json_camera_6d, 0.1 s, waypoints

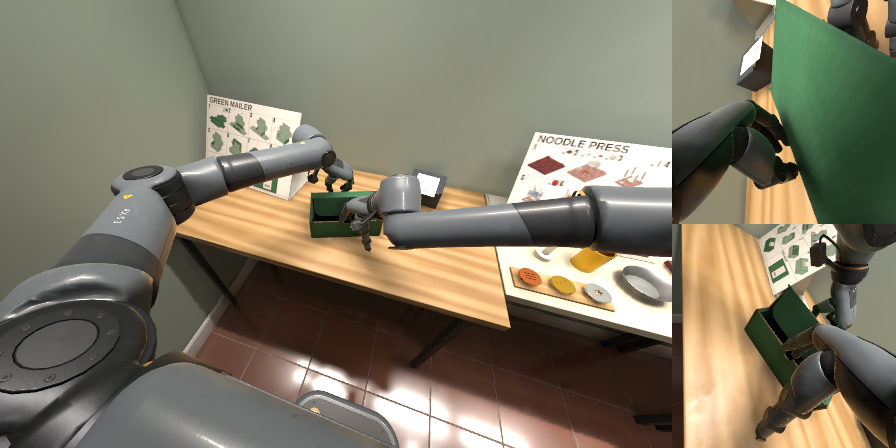R 55 19 616, -1 68 73, -46 -65 60, 96, tips 17 -13 122, 29 106 124, 6 106 125, -13 40 67. L 4 -119 769, -15 44 88, -98 6 -20, 24, tips 16 -26 124, 25 -67 125, 6 -67 124, -13 -40 67. Head 18 47. Camera 1353, 0 -68 -73
{"right": {"position": [0.055, 0.019, 0.616], "rotation": [-0.887, 0.334, -0.318, -0.461, -0.650, 0.604], "gripper": 0.096, "thumb": [0.017, -0.013, 0.122], "index": [0.029, 0.106, 0.124], "middle": [0.006, 0.106, 0.125], "ring": [-0.013, 0.040, 0.067]}, "left": {"position": [0.004, -0.119, 0.769], "rotation": [0.141, 0.894, -0.426, -0.978, 0.059, -0.201], "gripper": 0.024, "thumb": [0.016, -0.026, 0.124], "index": [0.025, -0.067, 0.125], "middle": [0.006, -0.067, 0.124], "ring": [-0.013, -0.040, 0.067]}, "head": [0.312, 0.820]}

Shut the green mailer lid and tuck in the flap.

{"right": {"position": [0.054, 0.008, 0.626], "rotation": [-0.889, 0.332, -0.316, -0.458, -0.652, 0.605], "gripper": 0.096, "thumb": [0.017, -0.013, 0.122], "index": [0.029, 0.106, 0.124], "middle": [0.006, 0.111, 0.123], "ring": [-0.013, 0.040, 0.067]}, "left": {"position": [0.004, -0.117, 0.770], "rotation": [0.139, 0.894, -0.427, -0.978, 0.057, -0.199], "gripper": 0.025, "thumb": [0.016, -0.026, 0.124], "index": [0.026, -0.068, 0.125], "middle": [0.006, -0.067, 0.125], "ring": [-0.013, -0.040, 0.066]}, "head": [0.312, 0.820]}
